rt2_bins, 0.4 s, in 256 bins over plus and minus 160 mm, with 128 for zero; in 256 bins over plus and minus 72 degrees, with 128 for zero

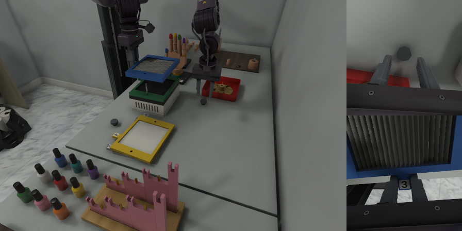R 381 -111 173, 0 0 -100, 58 -82 0, 19. L 582 104 58, 0 0 -100, -77 -64 0, 42. Base. Camera 1098 -413 495, -65 45 -61, 57 82 0

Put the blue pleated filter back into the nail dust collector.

0 125 131 117 128 128 128 255 128 128 128 128 128 128 158 128 128 128
